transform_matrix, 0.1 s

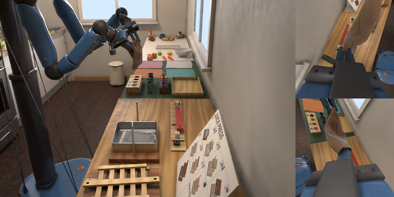R 525 -68 406, 53 64 -56, 83 -28 48, 2. L 552 103 407, 44 -63 -64, -89 -19 -43, 12. Base. Camera 662 -1465 709, -3 92 -40, 100 2 -3
right matrix: -0.145 0.833 0.534 0.525 0.719 -0.283 0.635 -0.068 0.680 0.476 -0.558 0.406; gripper: 0.002
left matrix: -0.145 -0.885 0.441 0.552 -0.757 -0.188 -0.626 0.103 0.637 -0.425 -0.643 0.407; gripper: 0.012
base: 0.000 0.000 0.000

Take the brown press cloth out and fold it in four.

right matrix: -0.136 0.813 0.567 0.532 0.812 -0.236 0.534 -0.070 0.568 0.533 -0.627 0.414; gripper: 0.000
left matrix: -0.134 -0.900 0.416 0.554 -0.735 -0.192 -0.651 0.104 0.665 -0.393 -0.635 0.401; gripper: 0.006
